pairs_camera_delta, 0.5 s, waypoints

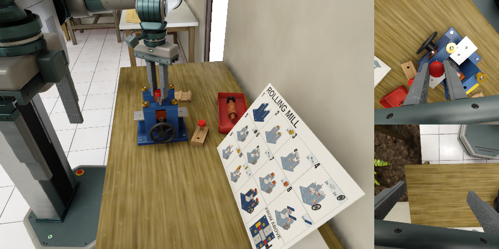R -219 29 425, 0 78 62, 2 -62 78, 128. L -91 -104 803, 0 78 62, -87 -30 38, 28. Base. Camera 1424, 0 -79 -62

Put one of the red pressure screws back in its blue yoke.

R: position x=+0 y=+0 z=+0 rotation rx=-0.1 ry=+0.0 rz=-0.1 | L: position x=+1 y=+8 z=+7 grip=-10 | base forward=+0 left=+1 turn_left=+0.0
